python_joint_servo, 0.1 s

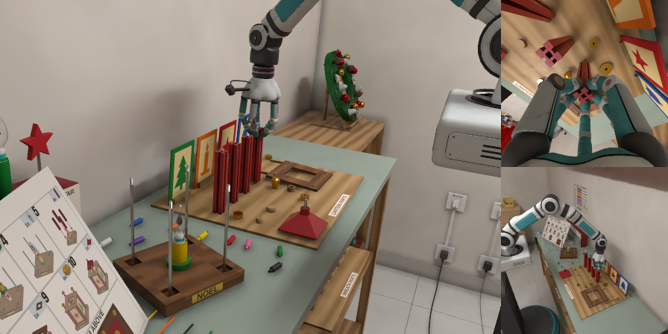R joints 20 49 85 0 46 69, 636 -210 168, 0 0 -100, 1 -100 0, 21, tips 0 -19 147, 18 -6 147, 9 15 147, -9 15 146, -17 -5 147. Torso joints 805. Base. Camera 145 988 526, 37 -87 -34, -91 -41 6
arm.servo_j([0.352, 0.857, 1.480, 0.005, 0.802, 1.208])
arm.gripper.move(0.021)
arm.move_thumb(0.000, -0.019, 0.147)
arm.move_index(0.018, -0.006, 0.147)
arm.move_middle(0.009, 0.015, 0.147)
arm.move_ring(-0.009, 0.015, 0.146)
arm.move_little(-0.017, -0.005, 0.147)
torso.move(0.805)
base.move(0.000, 0.000, 0.000)

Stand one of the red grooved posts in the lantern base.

arm.servo_j([0.353, 0.789, 1.489, 0.005, 0.860, 1.207])
arm.gripper.move(0.004)
arm.move_thumb(0.000, 0.004, 0.133)
arm.move_index(-0.011, 0.004, 0.126)
arm.move_middle(-0.007, -0.010, 0.127)
arm.move_ring(0.006, -0.009, 0.127)
arm.move_little(0.011, 0.003, 0.127)
